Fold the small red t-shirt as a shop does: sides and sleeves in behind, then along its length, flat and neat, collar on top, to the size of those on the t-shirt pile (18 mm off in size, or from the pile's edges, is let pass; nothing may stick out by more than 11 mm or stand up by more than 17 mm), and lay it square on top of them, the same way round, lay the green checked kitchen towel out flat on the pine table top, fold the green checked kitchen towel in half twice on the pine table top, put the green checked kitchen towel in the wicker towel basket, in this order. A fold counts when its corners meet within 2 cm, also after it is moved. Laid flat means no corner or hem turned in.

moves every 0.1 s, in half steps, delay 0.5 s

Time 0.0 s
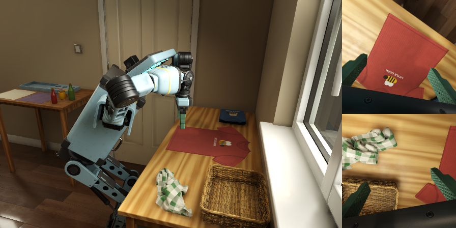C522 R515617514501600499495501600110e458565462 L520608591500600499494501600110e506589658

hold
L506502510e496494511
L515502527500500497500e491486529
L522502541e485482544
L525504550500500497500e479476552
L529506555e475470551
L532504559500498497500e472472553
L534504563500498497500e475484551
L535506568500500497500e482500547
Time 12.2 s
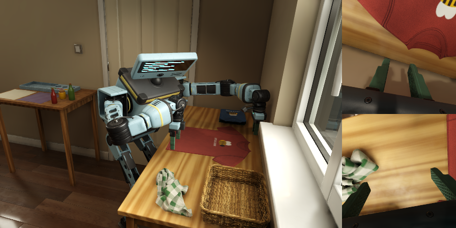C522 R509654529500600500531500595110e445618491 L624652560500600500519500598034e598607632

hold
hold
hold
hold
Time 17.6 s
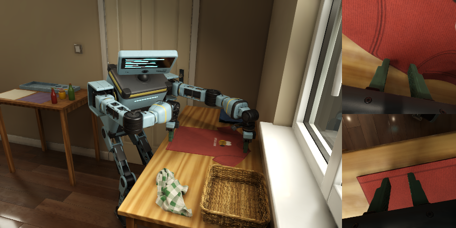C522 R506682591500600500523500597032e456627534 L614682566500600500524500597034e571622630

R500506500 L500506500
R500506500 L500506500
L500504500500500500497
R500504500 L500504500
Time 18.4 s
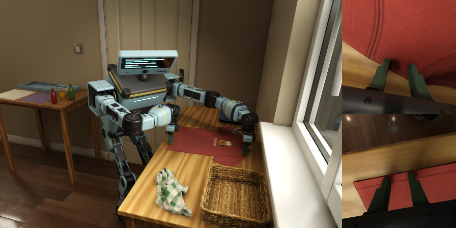C522 R505686590500600500523500597032e455630534 L614686566500600500524500597031e570624629

hold
R500502500
R500504500 L500504500
R500504500
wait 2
R500504500500500500492 L500504500500500500493
hold
R500504500500500500490
hold
R500504497500500500504 L500504500500500500496
hold
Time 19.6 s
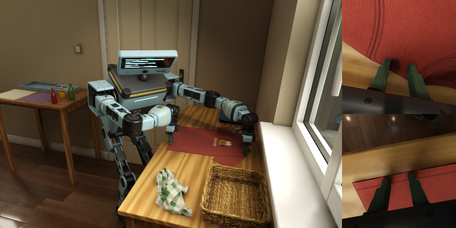C522 R505687590500600500523500597032e455630534 L614686566500600500524500597031e570624629

R500504500
hold
R500504500500500500492 L500504500501500502493
hold
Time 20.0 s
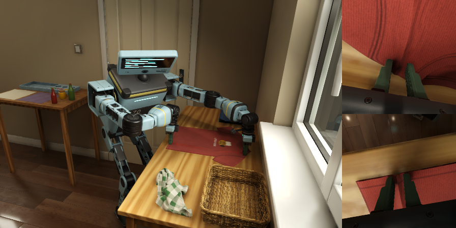C522 R505686590500600500523500597017e455630534 L614686566500600500524500597021e570624629

L502504499500500500500
hold
R500504500500500500496 L500504500500500500496
hold
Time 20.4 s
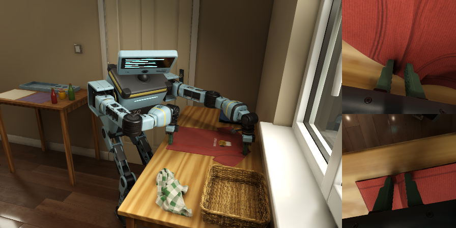C522 R505687590500600500523500597019e455630534 L614686566500600500524500597014e570624628

hold
hold
R500504500501500502497 L500504500500500500496
hold
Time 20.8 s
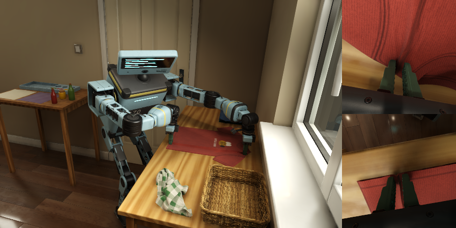C522 R505686590500600500523500597010e455630534 L614686566500600500524500597010e570624628

R500504500500500500500 L501504502500500500503
hold
L503504500500500500495
R500504500500500500490
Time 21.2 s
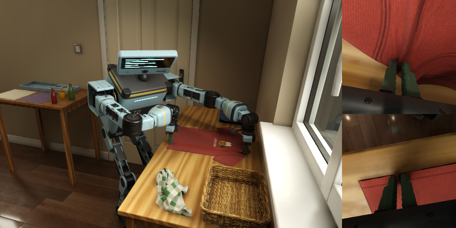C522 R505686590500600500523500597006e455630534 L614686565500600500524500597005e570624628

hold
L500504500
hold
hold
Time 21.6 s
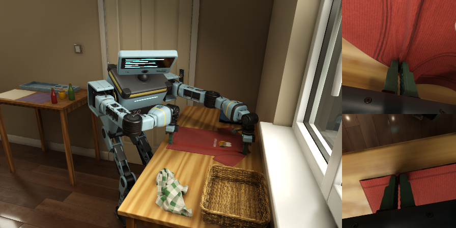C522 R505686590500600500523500597004e455630534 L614686565500600500524500597004e570624628

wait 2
R500490500 L501492502
R501476502 L501478504
R501464504 L502462506500498500500
R500456506 L502456506e506472510
R500452506 L501452504
R501450504498498501500e508466503 L501450504
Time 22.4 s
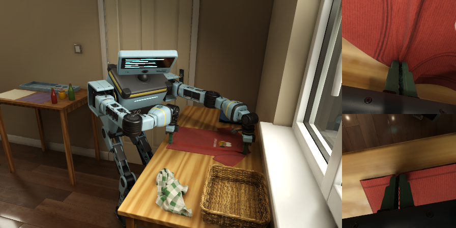C522 R505686590500600500523500597004e455630533 L614686565500600500524500597004e570624628

R501452504e508466503 L502452506500498500500
R501454504e505472503 L502456506
R501462504e503478503 L501462504
R501470504 L501466502
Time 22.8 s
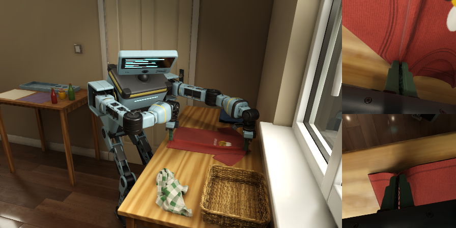C522 R506678591501600500523500597004e456625534 L614678567500600500523500597004e572619631

R500484503 L501484502
R500494500
L500500500
hold
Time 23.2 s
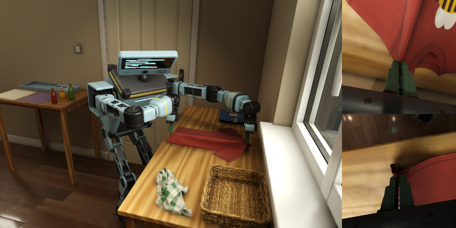C522 R506666593500600500523500597004e457619535 L615666568500600500523500597004e573614632

hold
hold
hold
hold
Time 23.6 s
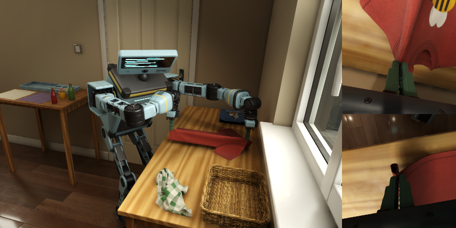C522 R506664593500600500523500597004e458617535 L615664568500600500522500597004e572613632

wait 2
R500486494498496501500 L501488502497496500500
R500472487496494501500 L502472506496494501500
R500464484493492501500 L505460509493492501500
R500458482493492501500e497454500 L506458510493492501500
R500452479493492501500e490436498 L506454510493492501500e508480522
R500450476493492501500e489440502 L506450513493492501500e508474522
R500448476491492502500e484432503 L508442512493492501500e506470519
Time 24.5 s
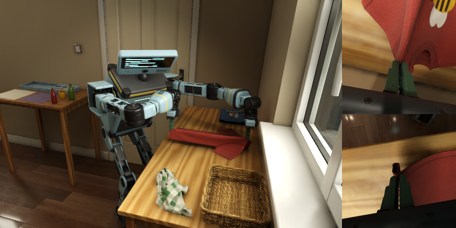C522 R506660591500600498520502598004e458615535 L615660569500600498520502598004e573611634

R499450474491492502500e487440506 L506450513494490502500
R501446473491492502500e483444504 L505446509491490502500
R501448470491490502500e480440507 L505446506490490501500
R501450470490490501500e481452506 L505450506493490501500
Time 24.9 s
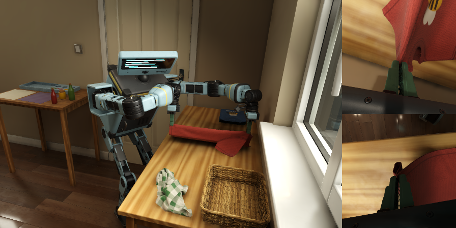C522 R506649586499600492513508599004e456604535 L617649571500600492514508599004e575607639

R502452469492490499500e484466503 L502454506493490501500
R501456465490490501500 L500456503490490501500
R501458462490488501500 L498458501489488499500
R502458459489488499500 L494458502489488499500
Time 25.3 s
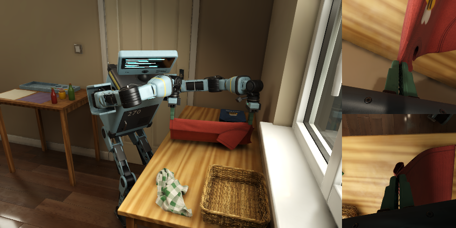C522 R506638580499599485506515599004e452590536 L618637573499599485506515599004e576602643

R502458453487488498500 L491458502489488499500
R502458448487486498500 L489458502487486498500
R503458445487484498500 L484458503486484496500
R503458442486484496500 L483458504486484496500
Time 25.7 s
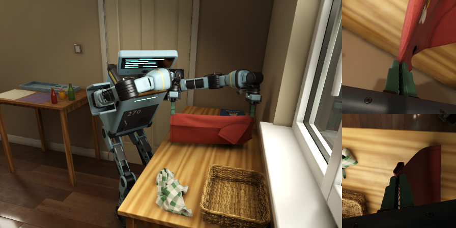C522 R507628572501598479498521598004e448584536 L618628574501598478498522598004e577598646

R503458439485484495500 L481458506485484497500
R503458436483482496500e467482492 L480458504483484496500
R505458435483482496500e465484490 L480460504485482495500
R505458435485482495500e465490487 L478460505485482495500
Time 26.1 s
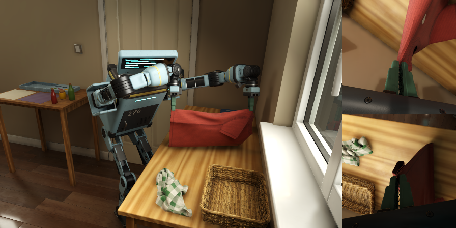C522 R507619562505596471489529595004e443581534 L615619575505595470489530595003e578596653

R505460435485482492500e464492486 L477458507485482495500
R505462435483482493500 L477462507485482495500
R503462436483482493500 L477462507485482495500
R505464438483482493500 L478464505485482495500e498490528
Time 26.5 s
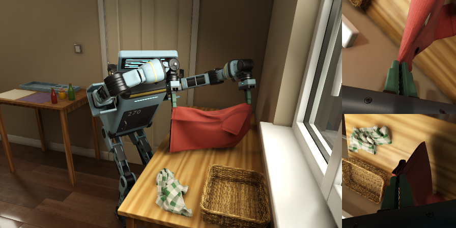C522 R507610548513591461478541588004e436577532 L611610576513591461478541588003e579595661

R504464441485482495500 L478464505485482495500e497488527
R506466445486482493500 L478466505485484495500
R505468448486484493500 L481470506485484495500
R504470452486484493500 L484472506486484493500
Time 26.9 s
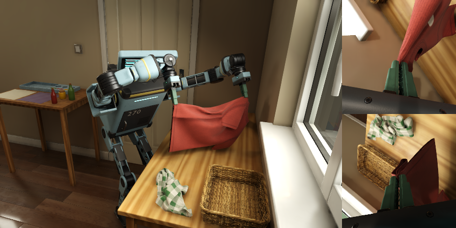C522 R508601533523585453468553579004e429576529 L606601577523585453469552579004e580593668

R503472455486484493500 L485472505488484495500
R503476461488486495500 L487474503488486495500
R504480468489488496500 L490478503489488496500
R503488482492492497500 L495488504493492498500
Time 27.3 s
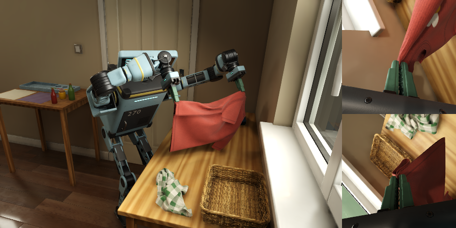C522 R509594520534578447461562568004e423577527 L601594578533578447461563568004e579591673

L498496501
hold
hold
hold
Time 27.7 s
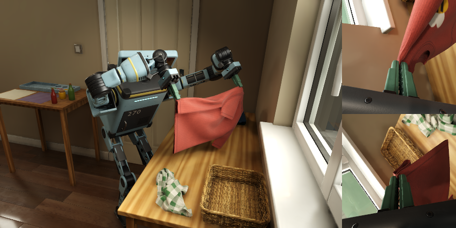C522 R510588512542572444457570557004e418578525 L598588579542571444457570557004e579590675

hold
hold
hold
hold
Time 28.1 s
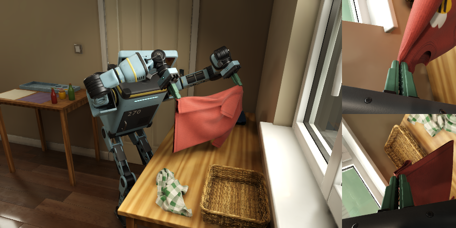C522 R510588511544570444457571555004e418578524 L598588580543571444456571556004e579590675

B500499501
B500497509
B500492521
B500486534
B500481545
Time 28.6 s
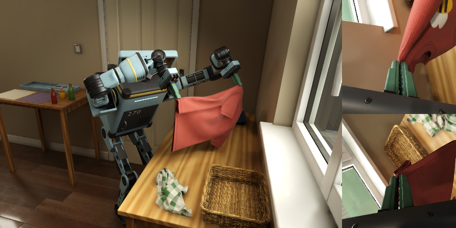C522 R510588511544570444457571555004e418578524 L598588580543571444457571556004e579590675

B500477555
B500473563
B500471569
B501470573
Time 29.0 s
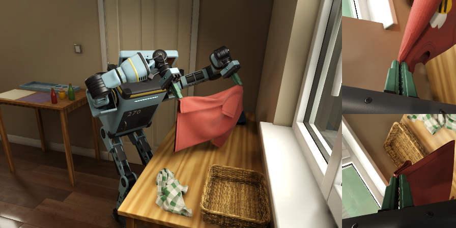C522 R514588513546570446454571554004e423578521 L599588585546571446454571554004e574590681

B501470574
B501470573
B501471569
B500474563
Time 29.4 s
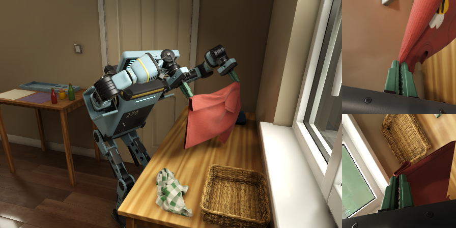C522 R529588521555570455446571545004e438578513 L600588608554571455445571545003e557590699

B500478555
B500482546
B500486535
B500491522
